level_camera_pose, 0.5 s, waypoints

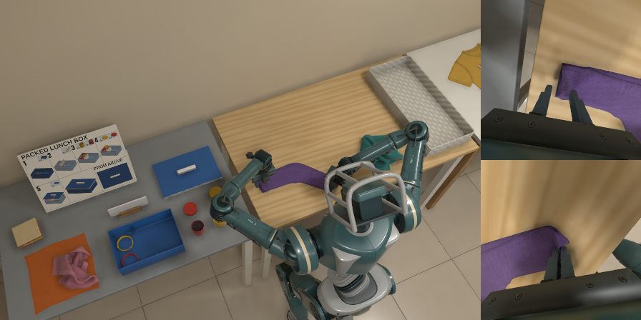R 406 1786 970, -12 99 8, 84 14 -52, 3. L 77 1758 972, 0 100 -1, 90 0 44, 34. Base. Camera 2601, -1 85 53, 100 1 0
R602946493488599508584514448003 L519939493500600499590500544034 B500500500

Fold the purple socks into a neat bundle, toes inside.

R598938493502600506587501451000 L515934491
